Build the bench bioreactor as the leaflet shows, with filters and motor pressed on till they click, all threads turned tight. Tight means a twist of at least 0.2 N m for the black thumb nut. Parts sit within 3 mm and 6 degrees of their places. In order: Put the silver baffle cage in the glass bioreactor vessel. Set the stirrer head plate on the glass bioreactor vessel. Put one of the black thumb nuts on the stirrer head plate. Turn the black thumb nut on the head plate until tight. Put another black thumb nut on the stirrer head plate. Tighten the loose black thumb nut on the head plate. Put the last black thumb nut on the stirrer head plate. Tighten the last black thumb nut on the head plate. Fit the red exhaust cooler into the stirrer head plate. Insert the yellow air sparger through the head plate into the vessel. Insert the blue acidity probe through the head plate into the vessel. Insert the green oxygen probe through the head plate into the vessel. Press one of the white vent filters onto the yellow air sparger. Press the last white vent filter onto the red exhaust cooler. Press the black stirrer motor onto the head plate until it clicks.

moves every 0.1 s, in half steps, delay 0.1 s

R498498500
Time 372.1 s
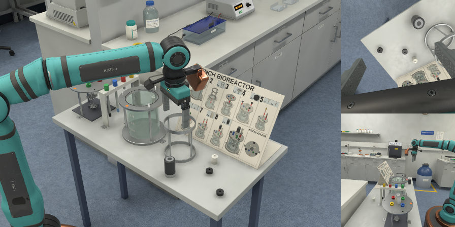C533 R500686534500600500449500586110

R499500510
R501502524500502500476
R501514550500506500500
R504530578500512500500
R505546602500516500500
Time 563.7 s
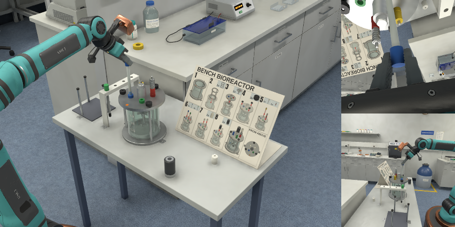C533 R455678622547578541434500575019

hold
R498500498
R500502500
R500504500
R500506500
R500504500
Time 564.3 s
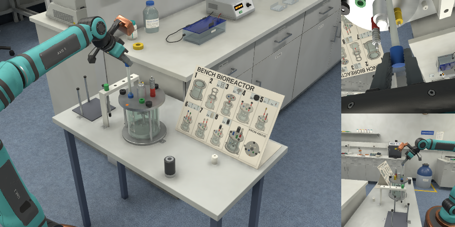C533 R455678622546579541434500575019

hold
hold
hold
R500514498
R500534498
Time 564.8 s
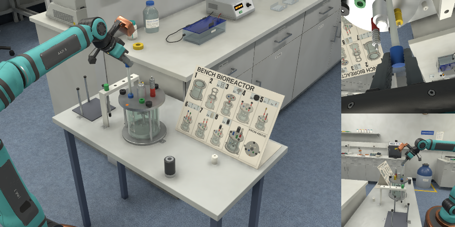C533 R455679622546579541434500575019

R500564498
R498590498
R498608498
R498616498
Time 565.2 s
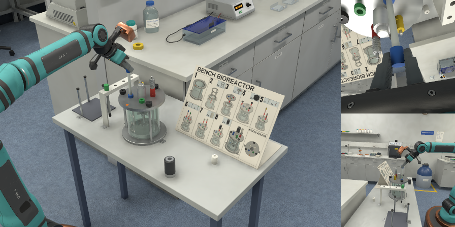C533 R455687622546579541434500575019

R498610498
R498596498
R498574498
R498552498
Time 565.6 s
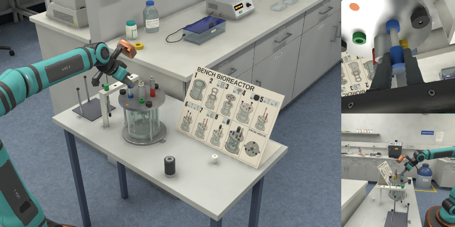C533 R455705622546579541434500575019

R498530498
hold
hold
hold
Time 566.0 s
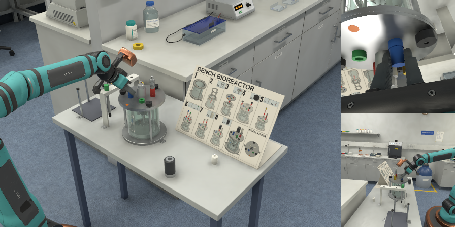C533 R455712622546579541434500575019

R498498498500500500500
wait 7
R500498498500500500512
hold
hold
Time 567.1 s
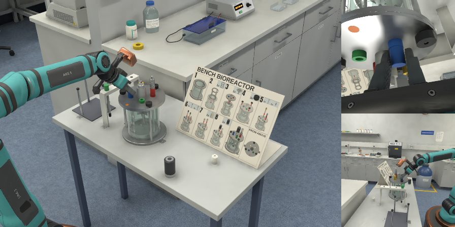C533 R455712622546579541434500575032

R496490496
R491478493
R487466491500498500500
R481458492500496500500
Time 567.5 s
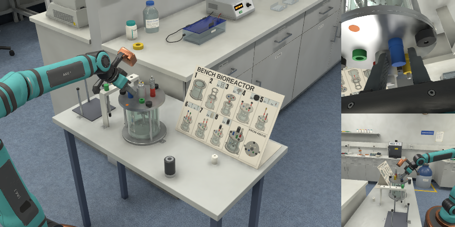C533 R455711622546579541434500575031

R472450501498490500500
R459440510500482500507
R438432525500470500500
R414432540500460502500
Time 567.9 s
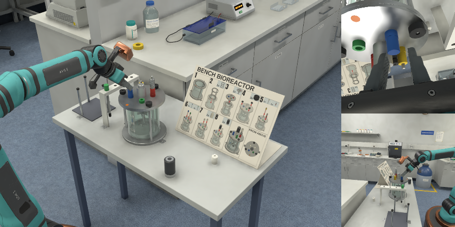C533 R451704622545579542431501572038

R397456551498452502500
R386492563498448502500
R394528566500450502500
R410552562500456502500
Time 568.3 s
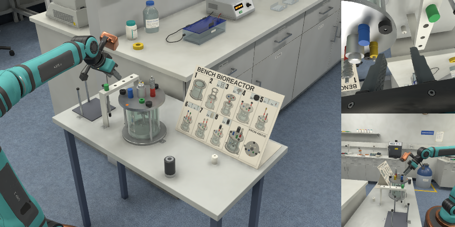C533 R437696629533579551416501554038

R439558551500468502500
R466554536500478502500
R486540522
hold
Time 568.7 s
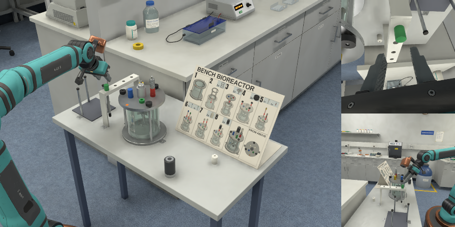C533 R426704637522580556407500536038

hold
hold
hold
R498500498
R500512504
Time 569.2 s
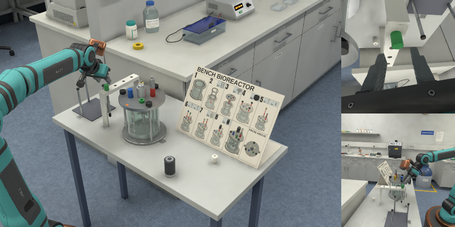C533 R425707639520580557406500534038

R501526510
R504540516
R506548519
R506542515
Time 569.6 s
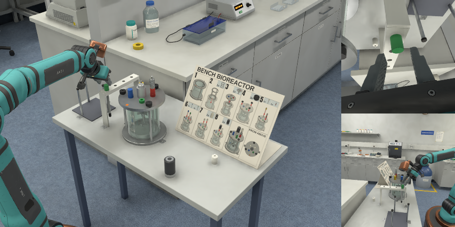C533 R426711640520580557406500534038

R503530512
R501518506
hold
hold
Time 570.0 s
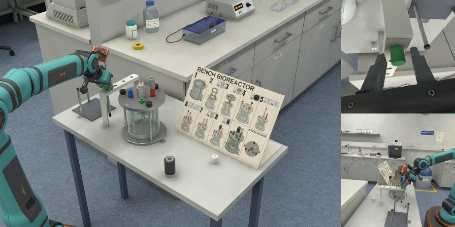C533 R426717643520580557406500534038

R500498498500500500462
hold
hold
hold
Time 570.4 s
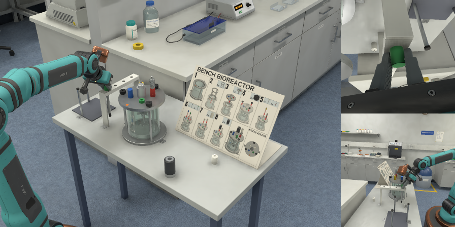C533 R426717643520580557406500534020

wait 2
R498480498
R498460498
R498428498
R500402496
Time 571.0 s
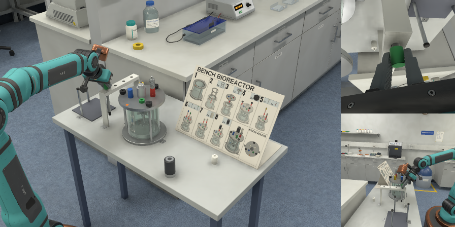C533 R426714643520580557406500534020

R500376498
R500362496
R498356498
R500354496
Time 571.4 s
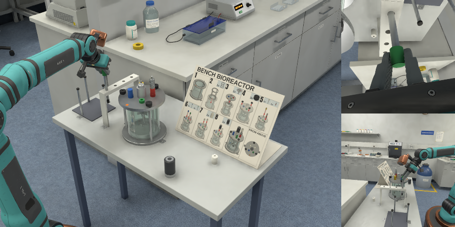C533 R426696643520580557406500534020

R507362491
R520374482
R548398461502504500500
R574420440502508498500
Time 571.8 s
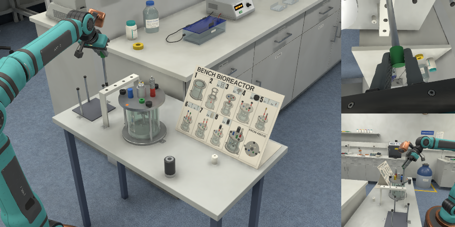C533 R428675642520580557406500534020

R596446421502514498500
R607464412500520500500
R615478409500524500500
R615488407498524500500
